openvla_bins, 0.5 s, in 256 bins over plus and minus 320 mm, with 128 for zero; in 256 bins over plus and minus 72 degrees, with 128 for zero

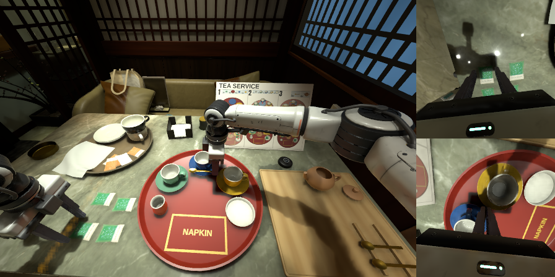R 28 125 586, 0 75 66, -5 66 -75, 6. L -397 256 439, 0 75 66, 5 -66 75, 55. Base. Camera 515, 0 -75 -66

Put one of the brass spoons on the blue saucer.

128 125 126 128 128 128 33 128 128 128 128 128 128 109 128 128 128
